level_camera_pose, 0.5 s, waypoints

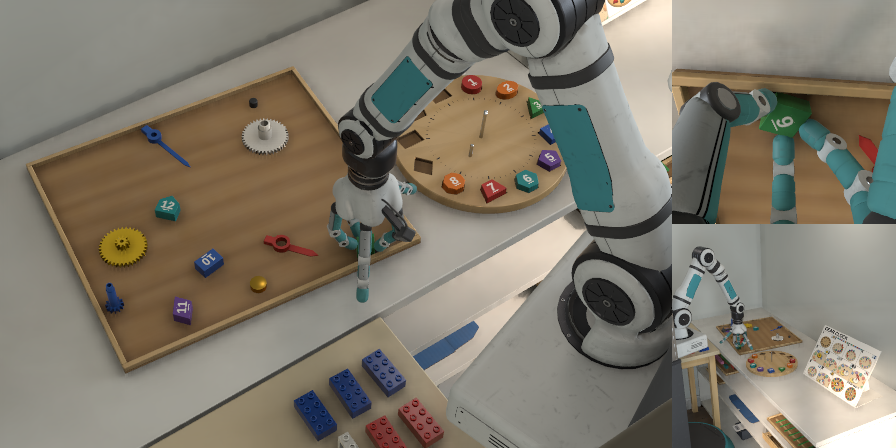R 65 1284 966, 1 100 -1, -93 1 36, 26, tips 0 -23 148, 111 -36 131, 12 17 148, -12 16 148, -111 -36 131. Base. Camera 1316, 1 79 61, 100 -2 0
R516821492501600499407501536026t500500500i500500500m500500500r500500500l500500500 B500500500

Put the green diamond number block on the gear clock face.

R518815494500600500409500542008t500512493i490503508m494492495r506493494l510503508
